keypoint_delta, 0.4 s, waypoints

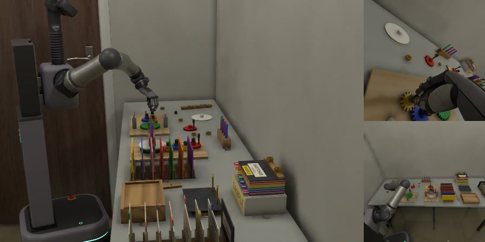R -151 592 2063, 1 100 0, 79 -1 -61, 2, tips 13 32 104, 20 47 105, 5 46 104, -8 34 56. Base. Camera 655, 0 30 95, 100 1 0

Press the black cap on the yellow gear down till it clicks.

R499523501495500500502500494t500500500i500500500m500502502r500500500 B500500500
